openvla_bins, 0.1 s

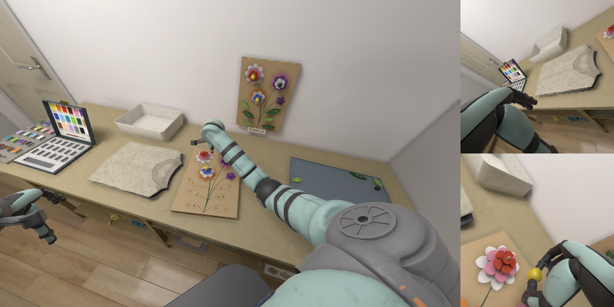R -87 -20 745, -4 71 70, -7 -70 71, 7, tips 15 25 90, 15 51 92, 5 38 52. L -383 140 336, -5 71 70, 50 63 -60, 81, tips 13 10 103, 18 -89 104, 3 -90 105. Base. Head -30 40. Camera 606, 5 -71 -70

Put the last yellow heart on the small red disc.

117 128 133 129 125 124 0 128 128 128 128 128 128 128 128 128 128 128 128 128 128 128 255 128 128 128 128 128 128 128 128 128 128 128 128 128 128
